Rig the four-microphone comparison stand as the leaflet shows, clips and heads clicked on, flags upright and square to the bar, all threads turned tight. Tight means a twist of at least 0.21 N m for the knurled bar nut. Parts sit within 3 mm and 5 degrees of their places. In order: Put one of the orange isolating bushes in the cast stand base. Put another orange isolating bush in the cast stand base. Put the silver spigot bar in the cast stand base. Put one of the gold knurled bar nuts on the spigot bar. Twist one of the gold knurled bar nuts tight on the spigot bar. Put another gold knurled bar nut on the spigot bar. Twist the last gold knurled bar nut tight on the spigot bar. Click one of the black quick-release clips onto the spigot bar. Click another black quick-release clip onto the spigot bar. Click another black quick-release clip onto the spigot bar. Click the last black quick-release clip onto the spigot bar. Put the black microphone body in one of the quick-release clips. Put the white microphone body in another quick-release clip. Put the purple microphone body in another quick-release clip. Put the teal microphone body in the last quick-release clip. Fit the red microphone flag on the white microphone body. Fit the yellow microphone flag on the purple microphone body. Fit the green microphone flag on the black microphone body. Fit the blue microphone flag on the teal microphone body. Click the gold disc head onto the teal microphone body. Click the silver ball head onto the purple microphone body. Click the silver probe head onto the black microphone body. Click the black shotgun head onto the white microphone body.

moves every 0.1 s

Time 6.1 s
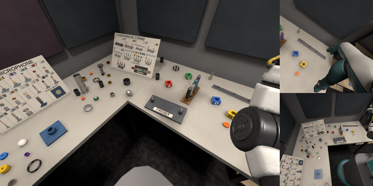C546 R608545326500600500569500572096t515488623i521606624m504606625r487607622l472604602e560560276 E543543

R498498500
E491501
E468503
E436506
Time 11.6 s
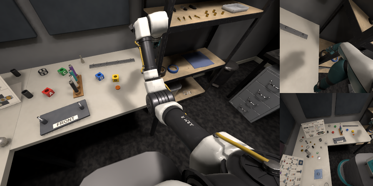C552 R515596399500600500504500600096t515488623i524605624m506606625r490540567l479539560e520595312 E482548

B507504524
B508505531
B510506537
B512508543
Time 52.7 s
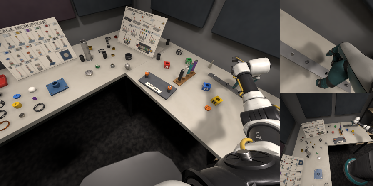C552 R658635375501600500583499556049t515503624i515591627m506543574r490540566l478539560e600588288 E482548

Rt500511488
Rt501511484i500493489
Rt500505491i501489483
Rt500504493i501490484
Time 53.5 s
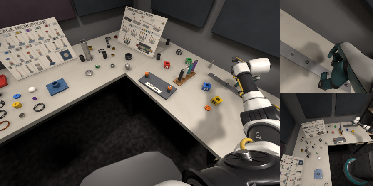C552 R658635375501600500583499556029t515517608i516578611m506543574r490540566l478539560e600588288 E482548

Rt500500499i500499496m500501500r500500501l501500500
Rt501504498i500501503m500500499r500500499l500500499
R499499498t501498499i500502499m500500501r500500501l500500501
R498506498500500501500i500500498
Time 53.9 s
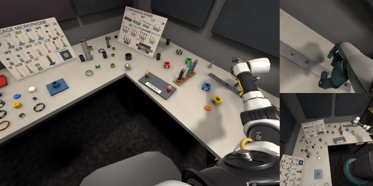C552 R658635375501600500583499556027t516518607i516577609m506543574r490540565l479539559e600588288 E482548

R498513498
R498519498
R498520498
R498520498
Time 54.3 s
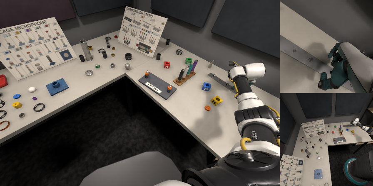C552 R658643375500600500583501556029t516516607i516577608m506543574r490540566l479539560e597590290 E482548

R498519498
R498518498
R498515498
R498508498
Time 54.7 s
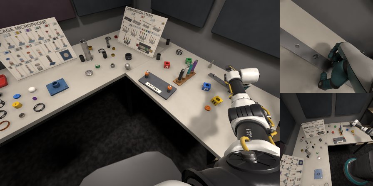C552 R658650376500600500583501556029t516516607i516577608m506543574r490540566l479539560e593592294 E482548

hold
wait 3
R499499497
hold
Rt499500500
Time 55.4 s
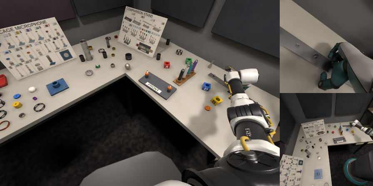C552 R658650376500600500583500556029t516516607i516577607m506543574r490540566l479539560e593592294 E482548

hold
Ri500501501
hold
Rt500505500i500496501
Ri501495500
R498499496t501504500
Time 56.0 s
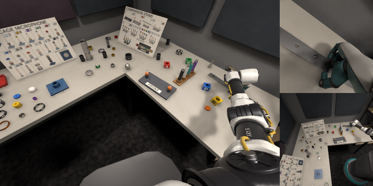C552 R658650376500600500583500556023t516520607i517574607m506543574r490540566l479539560e592592294 E482548

Rt501503500i501495500
R498498497i500495501
hold
Rt500498500i500499500
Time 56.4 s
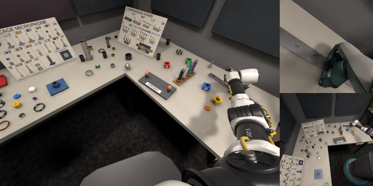C552 R658650376500600500583500556020t516522607i517570608m506543574r490540566l479539560e593592294 E482548

Rt500503498i501496498m500500498r500500498l500500498
Rt501508497i502492496m500500497r500500497
Rt501510497i502490496m500500497l501500497
Rt501510498i502489497m500500497r500500497
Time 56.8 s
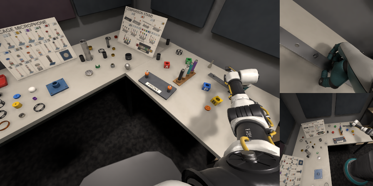C552 R658651375500600500583500556019t517523606i518569607m506544571r490540563l479539557e593592294 E482548

R498495498m500500497r500500497l501501498
R498492498t501510497m500500497l500500498
R498484498i501489496m500500497r500500497l500500498
R499474498
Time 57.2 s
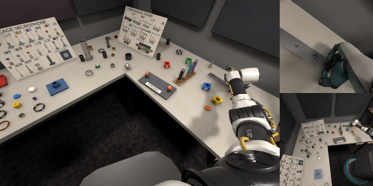C552 R657648375500600500583501556019t517523607i518569608m506544567r490540560l479540555e594592292 E482548

R499461497i501489495m500500497r500501497l500501498
R499451497
R497442497m500500497l500501498
R493437498m500501498r499501498l500501498
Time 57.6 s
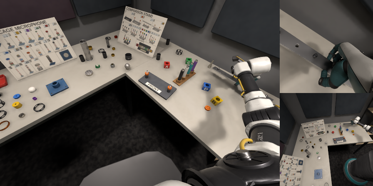C552 R657631375500600500583500556019t517523607i517569608m506544564r490541558l479541552e601587287 E482548

R483439498
R471444499500499500500
R457457500500498501500m500501499r500502499
R447469501500497501500
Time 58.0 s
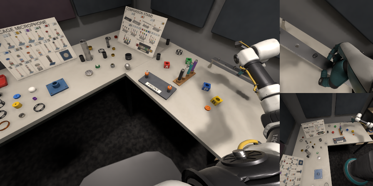C552 R645612376500600500582500557019t517523607i517569608m506545563r490542556l478541551e608579283 E482548

R441483501500497501500
R438491502500497500500
R437496502500497500500
R437498503500497501500
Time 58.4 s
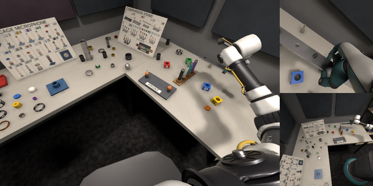C552 R622610377501600500580499560020t517523607i517569608m506545563r490543556l478541551e606583283 E482548

R437497503500496501500
R437497503500496501500
R436497503500497500500
R436497503500497500500
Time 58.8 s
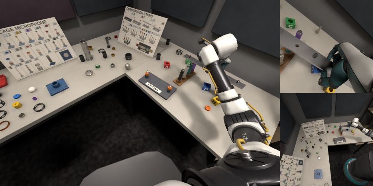C552 R599610379500600500577500564020t517523607i517569608m506545563r490543556l478541551e591598290 E482548

R436497503500497500500
R438497502500496500500
R438498502
R437498502500497500500
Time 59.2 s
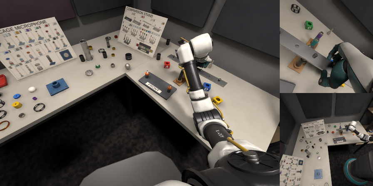C552 R575610380500600500574500567020t517523607i517569608m506545563r490543556l478541551e568608298 E482548

R437497503500497500500
R437497503500496500500t499510496
R438498503500497500500
R438499502500497500500
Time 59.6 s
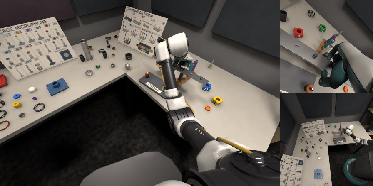C552 R552610382500600500571500570020t517523607i517569608m506545563r490543556l478541551e543611302 E482548

R439503502500497500500
R442509502500497501500
R457525501500497501500
R476538501
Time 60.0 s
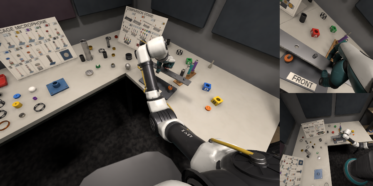C552 R533616383500600500569500573020t517523607i517569608m506545563r490543556l478541551e525611300 E482548

R491541499
R498532499
R499516498
R499505499
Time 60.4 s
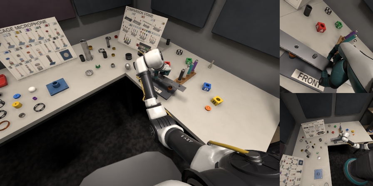C552 R532628383499600500568501573020t517523607i517569608m506545563r490543556l478541551e524616294 E482548

hold
hold
hold
hold
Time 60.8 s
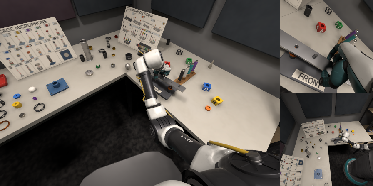C552 R532628383499600500568500573020t517523607i517569608m506545563r490543556l478541551e524616294 E482548

hold
R501497500
hold
hold
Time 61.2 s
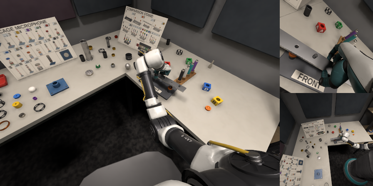C552 R532628383499600500568500573020t517523607i517569608m506545563r490543556l478541551e524616294 E482548

hold
R500498498502499502500
R501498497504499504500
hold
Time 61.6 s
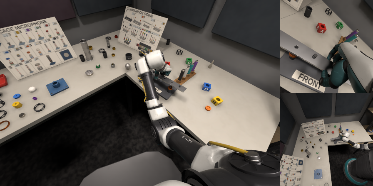C552 R532628383496600503568500574020t516523607i517569608m506545563r490543556l478541551e526617293 E482548

R500498497502500502500
hold
hold
hold
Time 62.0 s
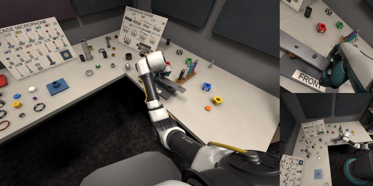C552 R532629383495600504568500574020t516523607i517569608m506545563r490543556l478541551e526618292 E482548

R499497500499500499500
R499498500498500499500
R499500499
R500502498
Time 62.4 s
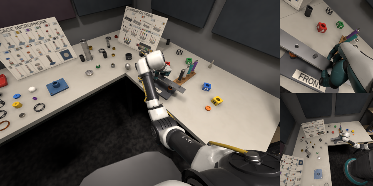C552 R532629383496600502568501574020t516523607i517569608m506545563r490543556l478541551e526617293 E482548

R500503498
R500504499
R499506499
R499508499
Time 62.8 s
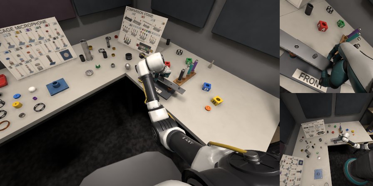C552 R532632383496600502568501574020t516523607i517569608m506545563r490543556l478541551e526618292 E482548

R499507499
R500505499
R500503499
R500502499
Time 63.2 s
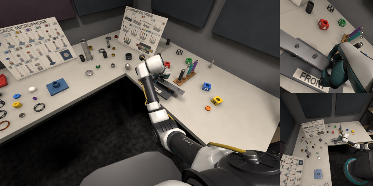C552 R532635383496600502568501574020t516523607i517569608m506545563r490543556l478541551e527619291 E482548

R499500498
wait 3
R499498499t500508497i502491496
Rt500503499i501497499
Rt500499500i500501500
Rt499496500i499503500
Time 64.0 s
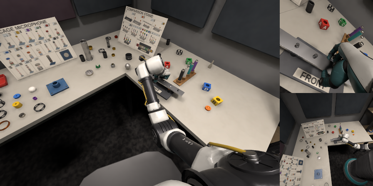C552 R532636383496600502568501574020t516523607i517570608m506545563r490543556l478541551e527619291 E482548

Rt499494501i499505500
Rt497492500i499508499m500499505r500498504l500500503
Rt499497500m500498507l500499503
Rt501499499i500503499m500499508r500498507l501497504
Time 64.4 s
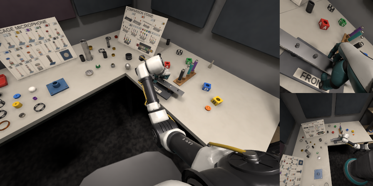C552 R532636383496600502568501574031t514515607i516577607m506544567r490541559l478541553e527619291 E482548

Rm500500506r500500504l501498505
Ri500499500m500500505r500500504l500500503
R500496499r500500502l500500503
R500485499r500500502
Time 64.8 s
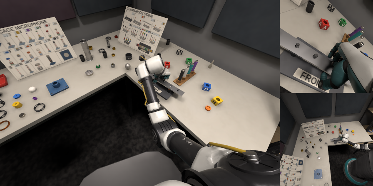C552 R532636383496600502568501574030t516516607i516577607m506544574r490541564l478540558e527619291 E482548

R500472499r500500502
R499466499l501500501
R499469499r500499501
R499480499l500500501
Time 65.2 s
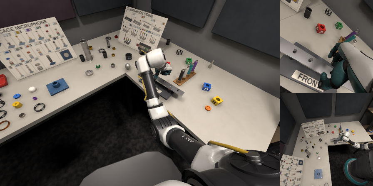C552 R532625383496600502568501574030t516516607i516577607m506544574r490541566l479539559e526616294 E482548

hold
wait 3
Ri500500501
Rt500499504i500503506m500500504
Rt503492512i501512514m499505522
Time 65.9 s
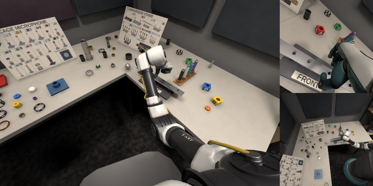C552 R532623383496600502568501574030t516516608i516578609m506543575r490540566l478539560e525615295 E482548

Rt500482516i503522516m499527543
Rt499477512i505522510m500552545
Rt498480505i505512504m501556528
Rt499489500i505505500m501534508
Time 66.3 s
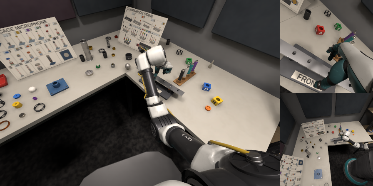C552 R532623383496600502568501574089t516492624i520603625m505589625r490540566l478539560e525615295 E482548

Rt499495499i503503500m501518500
hold
hold
Rm500501500
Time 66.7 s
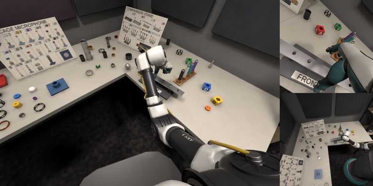C552 R532623383496600502568501574096t515487623i523604625m506607625r490540566l478539560e525615295 E482548

hold
B503501501
B508503502
B514506504
B519509506
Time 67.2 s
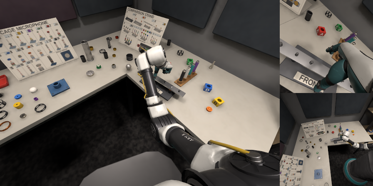C552 R532623384496600502568501574096t515487623i523604625m506606625r490540566l478539560e524615296 E482548

B525511508
B530513509
B535515510
B539517511
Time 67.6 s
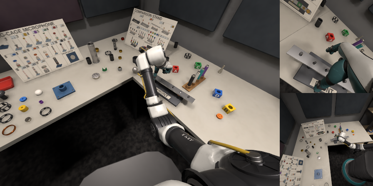C552 R532623384496600502568501574096t515487623i523604625m506606625r490540566l478539560e525615296 E482548

B543519513
B546521514
B548522514
B550523515
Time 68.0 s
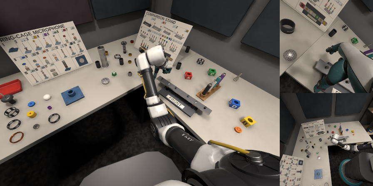C552 R532623383496600502568501574096t515487623i523604625m506606625r490540566l478539560e525615296 E482548

B552523515
B552523516
B552523515
B551523515
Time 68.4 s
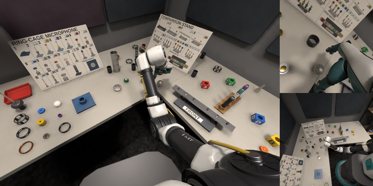C552 R532624383496600502568501574096t515487623i523604625m506606625r490540566l478539560e525615295 E482548

B550522515
B546521514
B544520513
B541518512
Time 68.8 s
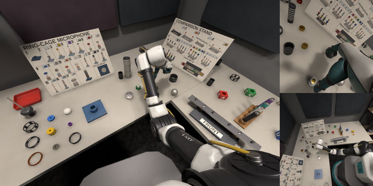C552 R532624383496600502568501574096t515487623i523604625m506606625r490540566l478539560e526615295 E482548

B538516511
B532514510
B527512508
B522510506
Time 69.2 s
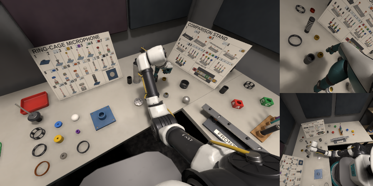C552 R532624383496600502568501574096t515487623i523604625m506606625r490540566l478539560e526615294 E482548

B516507505
B510505503
B505502502
hold
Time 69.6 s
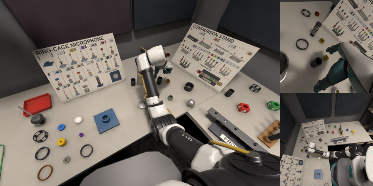C552 R533623383496600502568501574096t515487623i523604625m506606625r490540566l478539560e526615295 E482548

hold
hold
hold
R502486505500497500500t500505502i501496501m500495500
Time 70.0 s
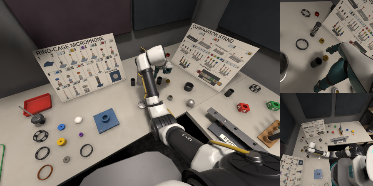C552 R532623383496600502568501574096t515487623i523604625m506606625r490540566l478539560e525615295 E482548

R507475511500494499500t500512502i501488501m500488500
R515474522500488499500t500511501m500488500
R519485529499483499500t500512500m500488500
R523493535500480499500t500510500i500494499m500488500
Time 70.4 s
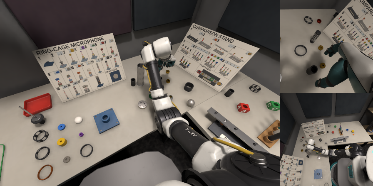C552 R537616391497600500557501582078t515500625i524592626m506593625r490540566l478539560e531610302 E482548

R523496537500480499500t500512500i500491499m500488500
R523500536501480499500t500513500i500490500m500488500
R523503536501479499500t500511500i500489500m500495500
R523510536501479499500t500503500i500495500m500495500
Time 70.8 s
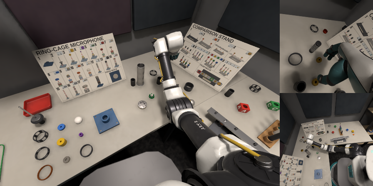C552 R546617405498600499533501594051t515514625i524581626m506580625r490540566l478539560e541603310 E482548

R522517535501480498500t500502500i500495500m500497500
R518531529501484499500i500499500
R513541521501488499500t500509499i499495500m500495499r500500498l501500498
R507541511501493500500t500502500i500498500m500498500r500501500l501500500
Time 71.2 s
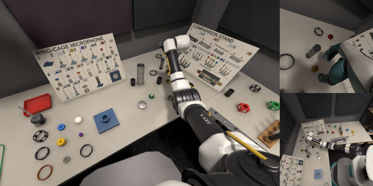C552 R553628416500600499511501599044t515517624i524576626m506576625r490540566l479539559e546595315 E482548

R502531504i500499500m500501500r500500501
R500517499t500497500i500502500m500502500r500500501l500500501
hold
Rt500499500i500501500
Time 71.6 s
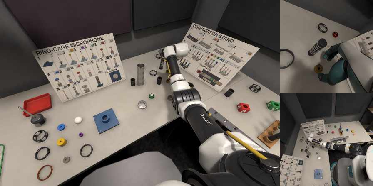C552 R554637418500600499509501600044t515518624i524576626m506576625r490540566l479539560e546596314 E482548

hold
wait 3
R498498498
hold
hold
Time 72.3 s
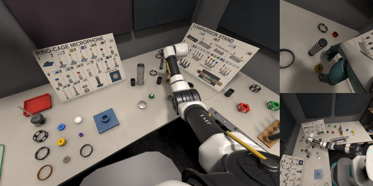C552 R554637418500600500509500600044t515517624i524576626m506576625r490540566l479539560e546596314 E482548

R499498499
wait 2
R500507497
R501516496501500499500
R500522496
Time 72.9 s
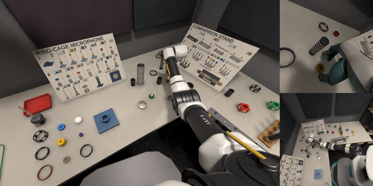C552 R554640417500600500509500600044t515517624i524576626m506576625r490540566l479539560e546597313 E482548

R500518498501500500500
R499511499
hold
hold
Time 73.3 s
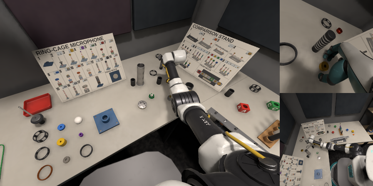C552 R554645417500600500509500600044t515517624i524576626m506576625r490540566l479539560e545598313 E482548

hold
Rt500505500i500494500m500496500
hold
Rt500505500i500494500m500496500
Rt500504500i500494500m500496500
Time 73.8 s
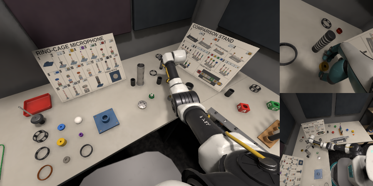C552 R554645417500600500509500600035t515522624i524571626m506573625r490540566l479539560e545598313 E482548

Rt500504500i500494500m500496500
Rt500504500i500494500m500496500
Rt500505500i500494500m500496500
Rt500505500i500494500m500496501
